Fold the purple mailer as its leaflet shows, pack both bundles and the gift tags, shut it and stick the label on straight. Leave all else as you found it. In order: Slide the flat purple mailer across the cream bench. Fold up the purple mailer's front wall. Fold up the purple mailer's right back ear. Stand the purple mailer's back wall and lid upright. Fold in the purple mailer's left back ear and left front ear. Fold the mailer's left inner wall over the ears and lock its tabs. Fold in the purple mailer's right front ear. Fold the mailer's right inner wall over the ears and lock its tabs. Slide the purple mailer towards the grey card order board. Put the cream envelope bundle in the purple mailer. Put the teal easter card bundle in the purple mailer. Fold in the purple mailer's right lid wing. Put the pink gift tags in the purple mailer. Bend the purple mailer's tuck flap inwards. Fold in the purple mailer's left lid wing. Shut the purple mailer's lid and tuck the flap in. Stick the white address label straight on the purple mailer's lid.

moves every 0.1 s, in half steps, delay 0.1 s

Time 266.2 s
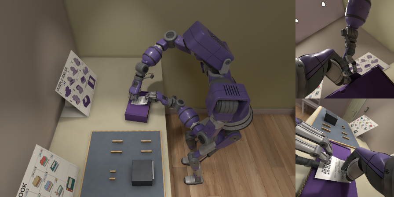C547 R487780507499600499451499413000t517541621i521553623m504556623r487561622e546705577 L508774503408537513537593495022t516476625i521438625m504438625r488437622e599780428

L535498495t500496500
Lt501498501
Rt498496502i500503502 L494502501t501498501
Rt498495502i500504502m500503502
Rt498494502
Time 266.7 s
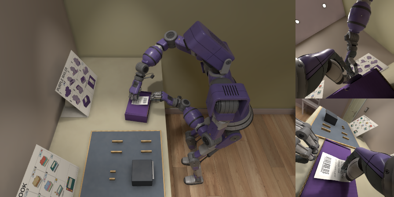C547 R487780507499600499451498413000t517542622i520553623m504556623r487555622e546706577 L515773502408538513537593495016t515469624i521438625m504438625r488437622e603781427

Ri500505502m500504502
Rt498493502i500506502 L494502501
Rt498492502 L494502503
L494502501
Rt498494502
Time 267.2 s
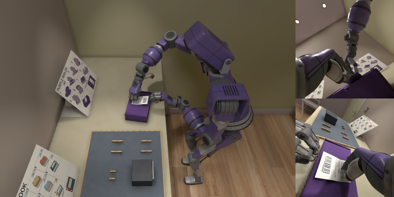C547 R487780506499600499451498413000t517541621i520552623m504556623r487555622e546706577 L515774503408538513537593495015t515469625i521438625m504438625r488437622e602781427

Rt499497502i500504502m500503502
Rt499499502
L499510494499502494500t500495500i500503501m500503501r500505500
R502526504t499498501 L504526478496502480500m500504501r500506500
R502522502t498496501 L507540472495502465500t500495500i500505500m500505500
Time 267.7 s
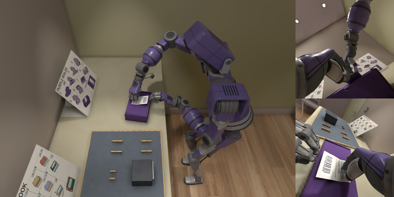C547 R487780507499600499451498413000t517542622i520553623m504556623r487555622e546706577 L515775501410541514540591494012t515466625i521439626m504439625r488439622e605780426

R502520502t498495502i500504502m500503502 L503544484494502461500t500497499i500503499m500501499e534498501
R500516504t498494502i501505502 L496542500493502463500t500492498i500506498m500502499r500501500e515500511
R500512504t498493502i501506502m500504502 L491540505495500465500t500499500i500501500m500501500e493502511
R506510503t498494502r500505500 L491532505497500472500t500495498i500503499m500502499e481502506
R520510498i500506502e504490504 L490520503t501491496i500506498m500504499e482500502
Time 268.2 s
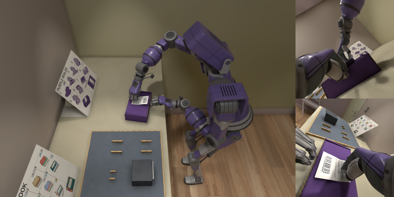C547 R487780507499600499451499413001t516540622i521555624m504557624r487556622e547705577 L515787499429569512568572489001t515460624i521444625m504444625r488443622e607781427

R537512495t499495502 L492508503t500502501i500500501m500501501
R545512494 Li500498501
R547514496 Lt500505502m500497502
R545514494t501497501 L496504500m500497501
R543514496 Lm500496501
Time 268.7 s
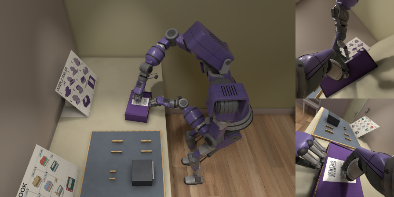C547 R495780505499600499451499413007t514537623i521558625m504559625r487560622e550703580 L514788499430570511570571489001t515461624i521444625m504446625r488444622e606781427

R545514494
R541514496e509496509
R530512497 Lm500495502r499500500
R518512500
R510512501
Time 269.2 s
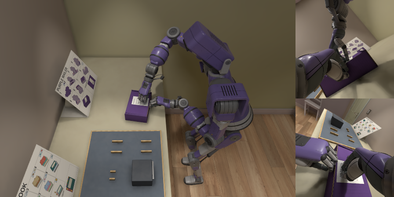C547 R504780504499600499451499413007t513537624i521558625m504560625r487560622e552702582 L514788499430570511569571489002t515462624i521444625m504446624r487444622e606781427

Lm500494502
Lm500494503
hold
Lm500494503r501500500
Lm500494503
R503498506t502496501i500502501m500502501r500502500 L500500498t500505500i500496500m500488502r500495500
R505462514502502498500t501490501i500509501m500508501r500508500 L509492489t500511500i500490500m500482502r500490500
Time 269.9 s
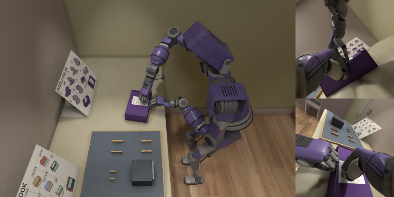C547 R505780504500600499451499413009t514535624i521559626m504560625r487561622e552701583 L515788499430571511570571489004t515463624i521443625m504443625r488443622e606781427

R507430531500506500500t501483500i500516500m500513500r500513500 L516486481500500502500t500515500i500485500m500475501r500490499
R519428556500510500500t500481500i500516500m500513500r500516500 L522482476500500504500t500518500i500482500m500474499r500488500
R527448579500512500500i500513500m500513500r500513500e582484552 L524484476500500504500t500515500i500485500m500478497r500485500
R526456587500514500500t500493500i500507500 L522486478502500504500m500493498r500489500
R526456587500514498500 L522486480m500505500r500492500
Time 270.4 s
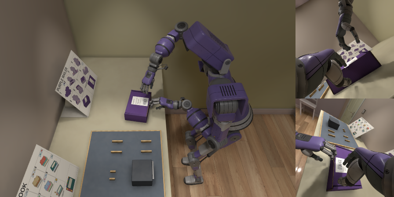C547 R510764520499600499443499418049t515515624i521579626m504578626r487579622e570697594 L520784493428568512568573489053t515484624i521421625m504411624r488423622e611780421

R526456587500514498500 L522484478500500504500m500509501
R523462574500512498500 L520486482
R514480541 L511494489m500503500
hold
R498502500502500500500
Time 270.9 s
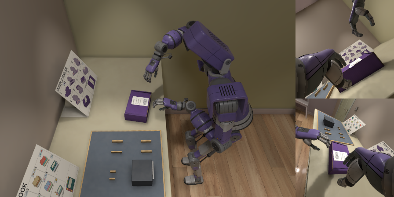C547 R514757534500600499437499422051t515514624i521580626m504580626r487580622e586699600 L523781490427567512566574489051t515486624i521420625m504420625r487420622e614779417

hold
hold
hold
hold
L502500500
L504500500
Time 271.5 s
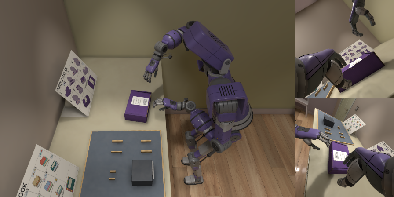C547 R514757534500600500437500422051t515514624i521580626m504580626r487580622e586699600 L524781490427567512566574489051t515486624i521420625m504420625r487420622e614779417

hold
hold
L500500500
hold
hold
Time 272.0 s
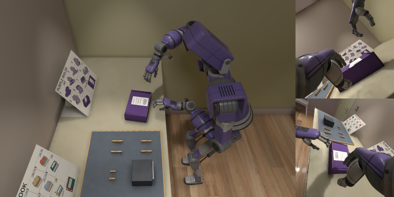C547 R514757534500600500437500422051t515514624i521580626m504580626r487580622e586699600 L524781490427567512566574489051t515486624i521420625m504420625r487420622e615779417

hold
hold
hold
hold
hold
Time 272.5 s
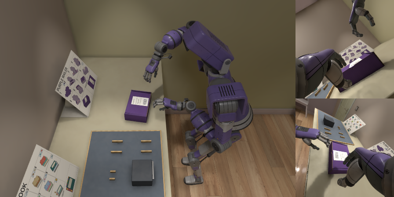C547 R514757534500600500437500422051t515514624i521580626m504580626r487580622e586699600 L524781490427567512566574489051t515486624i521420625m504420625r487420622e615779417

done
